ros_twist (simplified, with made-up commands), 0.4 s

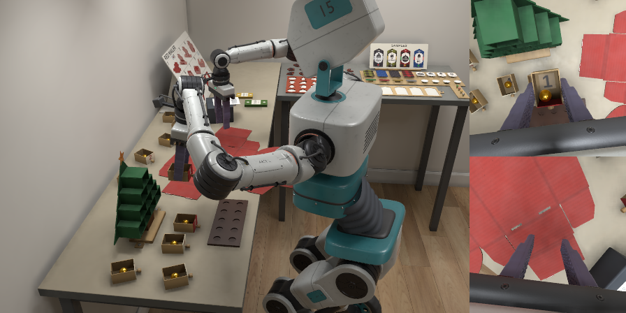R 533 -163 875, 0 0 -100, 85 -53 0, 50. L 386 331 971, 17 6 -98, 32 -95 -1, 46. Base. Camera -279 1205 1649, 42 -75 -50, -88 -47 -3

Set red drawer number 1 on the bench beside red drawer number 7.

right_twist: {linear: {x: 0.000, y: 0.000, z: 0.000}, angular: {x: 0.00, y: 0.00, z: 0.00}}
right_gripper: {position: 0.050}
left_twist: {linear: {x: -0.013, y: -0.062, z: -0.195}, angular: {x: 0.01, y: 0.02, z: 0.05}}
left_gripper: {position: 0.044}
cmd_vel: {linear: {x: 0.000, y: 0.000}, angular: {z: 0.000}}
